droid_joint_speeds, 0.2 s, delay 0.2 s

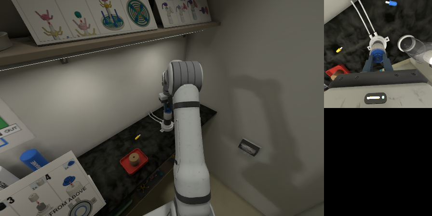R joints 19 36 84 0 60 161, 632 -196 175, 0 0 -100, 0 -100 0, 27. Torso joints 541. Base. Camera 3 116 726, 73 -31 -61, -39 -92 0

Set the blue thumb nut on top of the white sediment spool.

[0.00, 0.01, 0.00, 0.00, 0.00, -1.85, 0.62, 0.000, 0.000, 0.000, 0.00]
